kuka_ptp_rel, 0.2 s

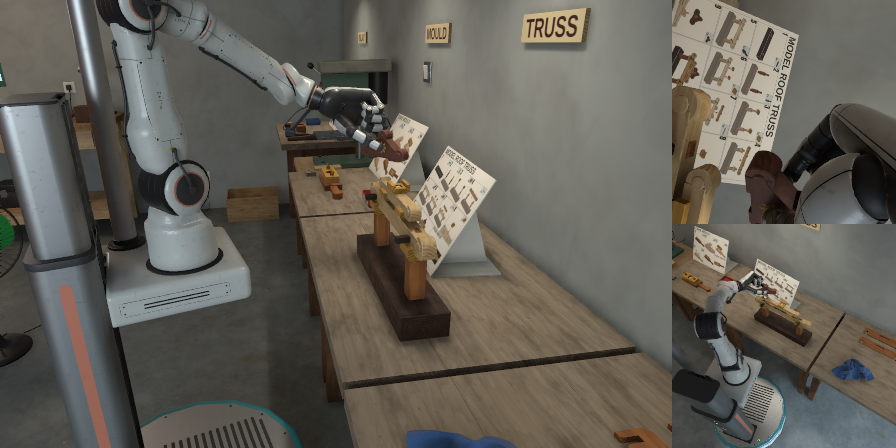R joints -25 -11 131 109 -54 -126, 576 3 347, 33 -80 -50, 93 38 1, 9, tips 22 45 176, 22 87 178, 10 64 89, -14 61 79, -31 60 72. Torso joints 505. Base. Camera -18 -1046 592, 37 86 -36, 91 -41 -2

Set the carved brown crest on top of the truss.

PTP_REL {A1 3.46, A2 0.15, A3 -2.10, A4 5.05, A5 -5.08, A6 -0.58}
GRIP(0.0)
